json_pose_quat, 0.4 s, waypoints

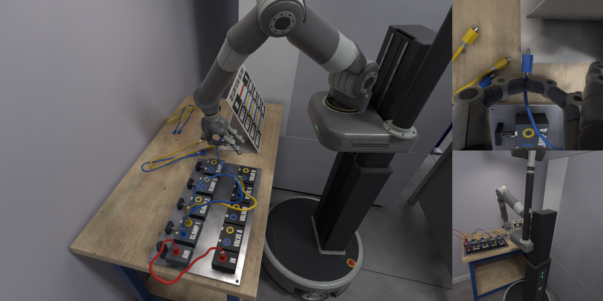R 525 -52 54, -10 -19 -98, -98 19 6, 0, tips 0 -15 159, 30 106 172, 0 6 160, -30 98 175. Base. Camera 430 793 747, 6 -76 -65, -100 -6 -2
{"arm": {"position": [0.525, -0.052, 0.054], "rotation": [0.101, 0.634, -0.765, 0.042], "gripper": 0.000, "thumb": [0.000, -0.015, 0.159], "index": [0.030, 0.106, 0.172], "middle": [0.000, 0.006, 0.160], "ring": [-0.030, 0.098, 0.175]}, "base": [0.000, 0.000, 0.000]}

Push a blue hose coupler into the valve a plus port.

{"arm": {"position": [0.526, -0.051, 0.056], "rotation": [0.102, 0.634, -0.765, 0.041], "gripper": 0.001, "thumb": [0.000, 0.000, 0.150], "index": [0.030, 0.108, 0.170], "middle": [0.000, -0.016, 0.145], "ring": [-0.030, 0.096, 0.175]}}
